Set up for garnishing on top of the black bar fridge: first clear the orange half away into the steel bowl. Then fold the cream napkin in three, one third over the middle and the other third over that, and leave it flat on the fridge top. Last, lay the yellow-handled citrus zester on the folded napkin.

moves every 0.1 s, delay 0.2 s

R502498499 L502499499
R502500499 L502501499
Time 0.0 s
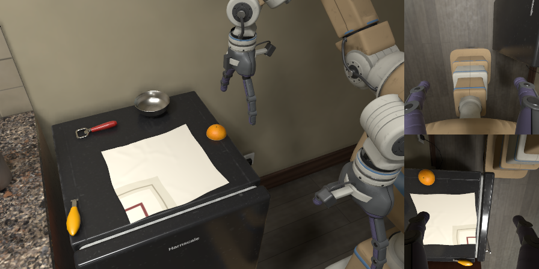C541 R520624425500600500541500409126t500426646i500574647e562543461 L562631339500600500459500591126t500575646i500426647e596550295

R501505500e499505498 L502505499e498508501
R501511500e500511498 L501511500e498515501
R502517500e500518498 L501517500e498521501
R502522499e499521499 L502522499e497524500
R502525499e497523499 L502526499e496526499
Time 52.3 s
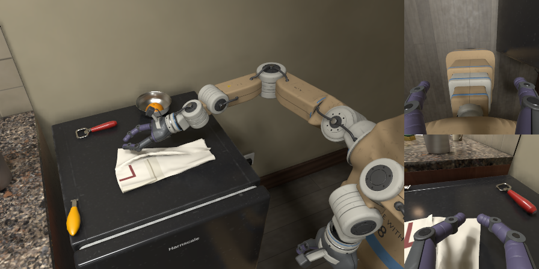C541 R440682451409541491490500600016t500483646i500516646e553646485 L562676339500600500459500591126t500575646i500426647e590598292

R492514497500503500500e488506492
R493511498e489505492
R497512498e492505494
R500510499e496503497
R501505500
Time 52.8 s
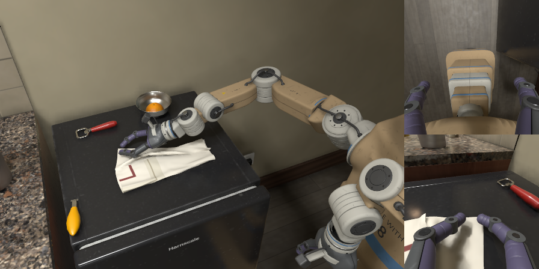C541 R436689451409541494494500600016t500483646i500516646e550649483 L562676339500600500459500591126t500575646i500426647e590598293

hold
R502499500i500501500
hold
Rt500505500i500496500
hold
Rt500506500i500496500
Rt500506500i500495500
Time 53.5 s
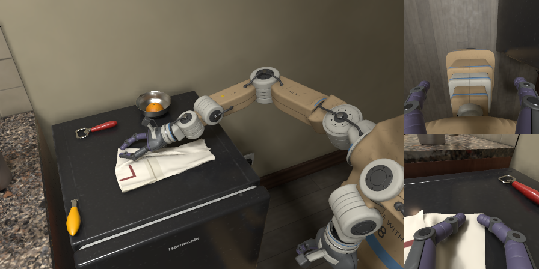C541 R436691451409541494494500600016t500483646i500516646e549649482 L562676339500600500459500591126t500575646i500426647e590598293

Rt500506500i500495500
Rt500506499i500495500
Rt500506499i500495500
Rt500506500i500495500
Ri500494500
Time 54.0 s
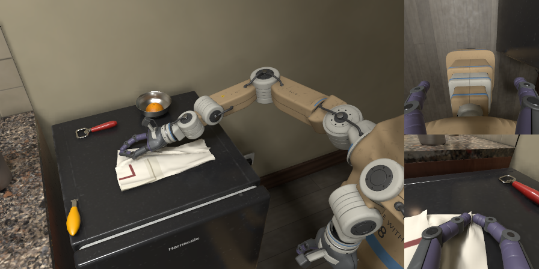C541 R436691451409541494494500600000t500492646i500509647e549649482 L562676339500600500459500591126t500575646i500426647e590598293

Rt500503498i500496498
Rt500508496i500489495
Rt500510495i500486494
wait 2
R502492497
R503483494501498499500
R505472489500496498500t500509496i500488495
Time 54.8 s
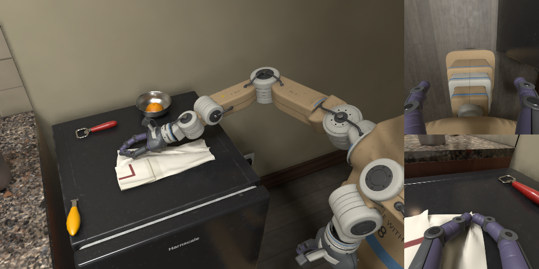C541 R436691451409541494494500600000t500493647i500508648e549649482 L562676339500600500459500591126t500575646i500426647e590598293

R506467484500494498500t500508497i500491496
R507469478501491497500
R507475471501488496500
R507486465501486495500e488495492
R506498463501485494500e486492491
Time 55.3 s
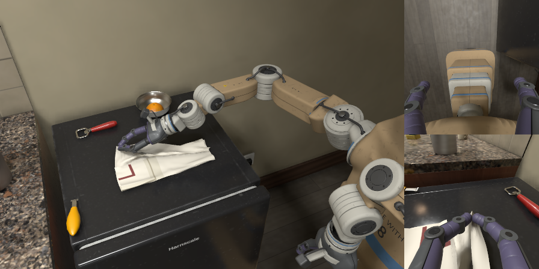C541 R438680444411544487485500599000t500493647i500509648e549646483 L562676339500600500459500591126t500575646i500426647e590598293

R504510465501486495500e486490490
R503517470501488496500e487492490
R502518479501492497500e489495492
R503518483501494498500e491497493
R504513486
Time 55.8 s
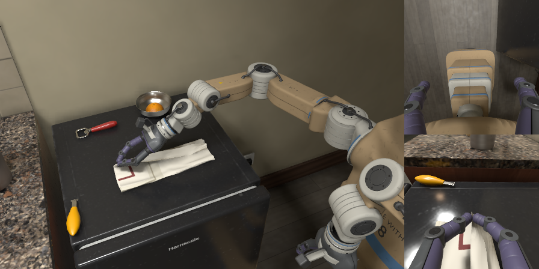C541 R440681427420551468463500593000t500493647i500509648e544642479 L561676339500600500459500591126t500575646i500426647e590598293

R506508488
R504504496t500502498i500495498
R500500503t500494499i500504499
R499498505t500488499i500509499
R500498502t500488499i500511499
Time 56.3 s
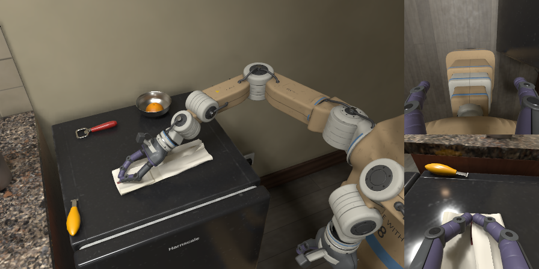C541 R442688420423553464458500591000t500493647i500509648e542642477 L562676339500600500459500591126t500575646i500426647e590598293

Ri500508500
Rt500497500
R502498500498500499500
R502498499489500495500
R502499498482500492500
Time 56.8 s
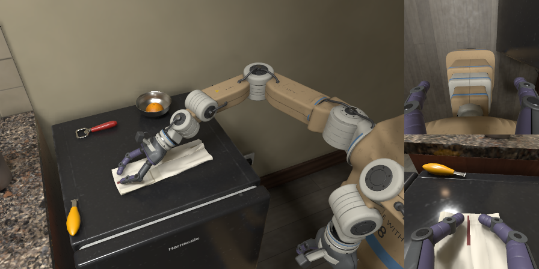C541 R441688422423553464458500591022t500480646i500519646e542642477 L562676339500600500459500591126t500575646i500426647e590598293

R505499492485499493500
R508498485
R510498481
R511498481
R511498481
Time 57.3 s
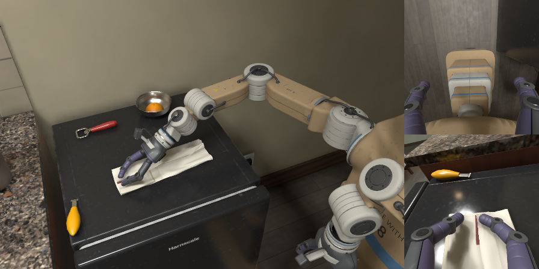C541 R442688419428552454458521588022t500480646i500519647e542643477 L562676339500600500459500591126t500575646i500426647e590598293

R510497482
R508490484
R506481488
R505478492
R504480495
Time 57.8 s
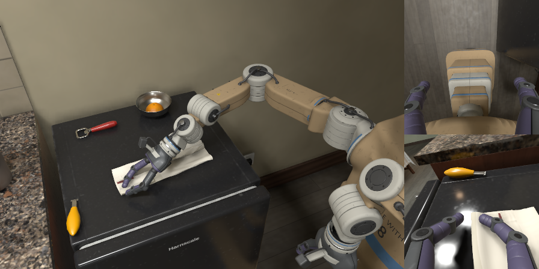C541 R447687410428552454458521588022t500480646i500519647e541643476 L562676339500600500459500591126t500575646i500426647e590598293

R503488498
R501493499
hold
hold
R507498505
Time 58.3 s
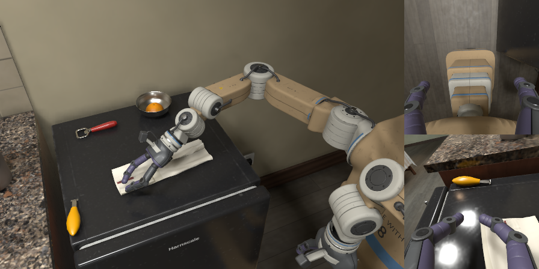C541 R448680407428552454458521588022t500480646i500519647e541641476 L562676339500600500459500591126t500575646i500426647e590598293

R513497512501500499500
R519496521
R523496525501500498500
R528496530501500497500
R531495534501500497500
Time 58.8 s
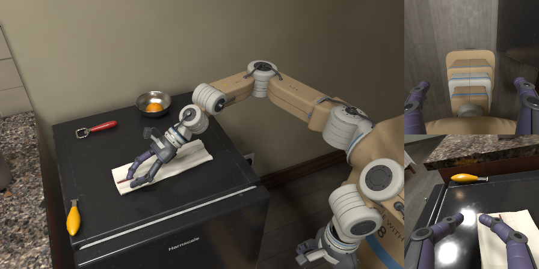C541 R452679412429553454458521589022t500480646i500519647e545641480 L562676339500600500459500591126t500575646i500426647e590598293

R534496537501499497500
R535496538502499497500
R536497537502499496500e534507515
R537498536502499496500e535509513
R539500535501499496500e537510511
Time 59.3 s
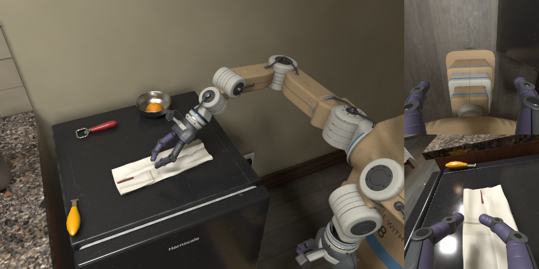C541 R467678430431557455459521589022t500480646i500519647e562642490 L562676339500600500459500591126t500575646i500426647e590598293

R539501532501500496500e537508508
R538502529502500496500e533507506
R533502526502499497500
R529501522501499497500
R525501519
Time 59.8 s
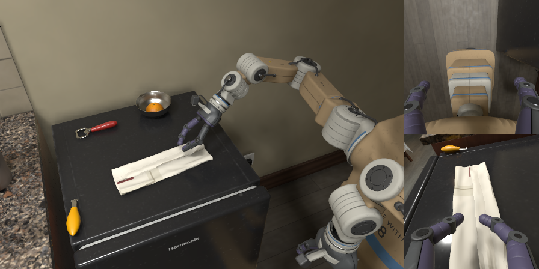C541 R486679447435562456460521589022t500480646i500519647e582647496 L562676339500600500459500591126t500575646i500426647e590598293

R520500515501500498500
R515500511
R508499505
hold
hold
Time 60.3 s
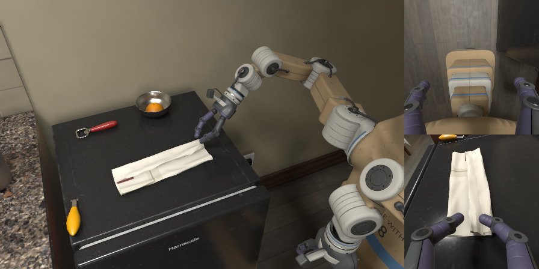C541 R497680456437565457460521589022t500480646i500519647e593648496 L562676339500600500459500591126t500575646i500426647e590598293

hold
R502506500
R502513500
R502515498
R503514494e505496500
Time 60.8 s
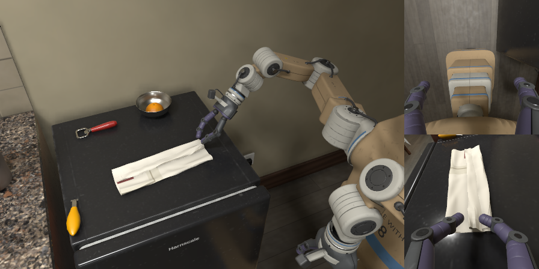C541 R498682457438565457460521589022t500480646i500519647e594648496 L562676339500600500459500591126t500575646i500426647e590598293

R506508489
R509502485
R510498483500500500500
R510498482
R510498482
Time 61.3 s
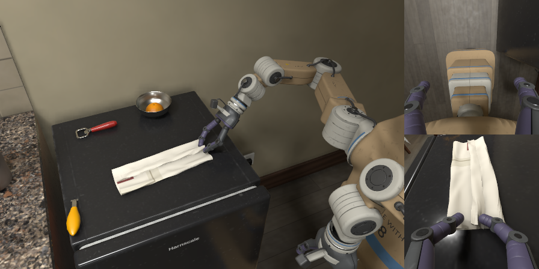C541 R500688452438565457460521589022t500480646i500519647e597648496 L562676339500600500459500591126t500575646i500426647e590598293

R510498482
R510498482
R510497483
R509493484e498502499
R508489487
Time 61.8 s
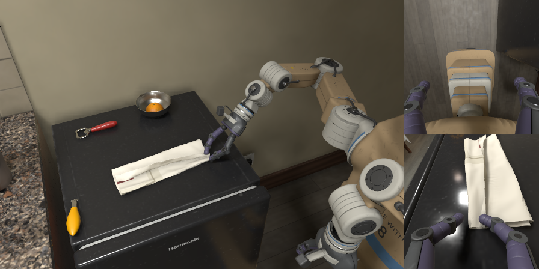C541 R505688443438566457460521589022t500480646i500519647e598647496 L562676339500600500459500591126t500575646i500426647e590598293

R506485490
R504484494
R502488497
hold
hold
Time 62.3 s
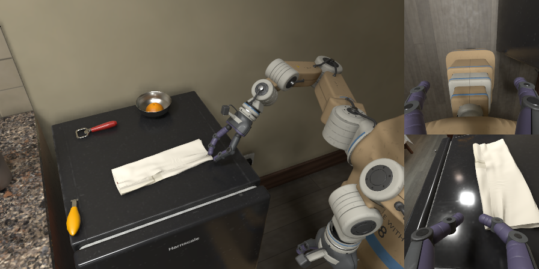C541 R508682439438566457460521589022t500480646i500519647e597647496 L562676339500600500459500591126t500575646i500426647e590598293

hold
R494495495500502501500t500488500i500512500
R485492491500504501500t500478500i500522500
R476489486501506502500t500481500
R470488484501507503500
R464486480500509504500
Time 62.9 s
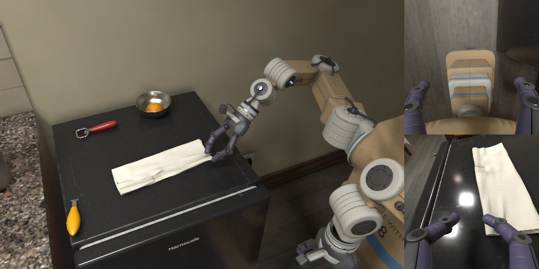C541 R505680437436565459462521590043t500469646i500529647e592645496 L562676339500600500459500591126t500575646i500426647e590598293

R459486476500511504500
R456489472501513505500
R455494470501515505500
R455497468501515506500
R456500467501515506500e436497453
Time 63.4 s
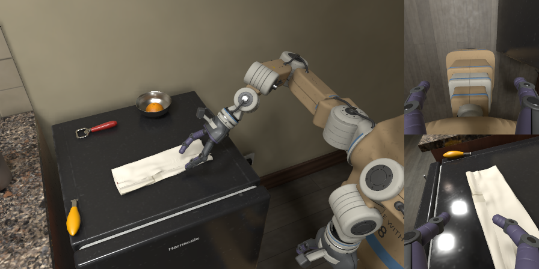C541 R485675427427562471477518596065t500459646i500541647e564640491 L562676339500600500459500591126t500575646i500426647e590598293

R457502467501516506500e442494447
R455501466501516506500e448490442
R456501467501516506500e456488439
R455501468502516507500e464490435
R456501469502516507500
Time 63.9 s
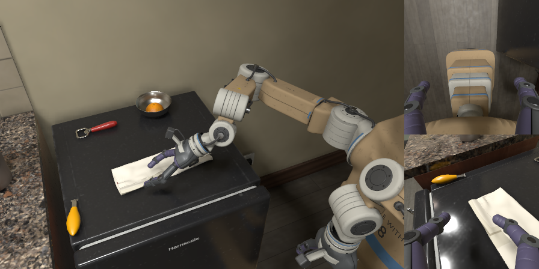C541 R461676411417555491501517599066t500459646i500541647e533638467 L562676339500600500459500591126t500575646i500426647e590598293

R456501468501515506500
R459501471501514505500
R462501473501513505500
R469500478501511505500
R474500482501509504500
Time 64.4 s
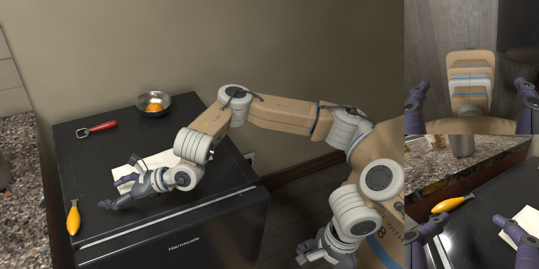C541 R437677395413548515526516595066t500459646i500541647e519635433 L562676339500600500459500591126t500575646i500426647e590598293

R480499486500507504500
R485499489500505503500
R492498495500503502500
hold
hold
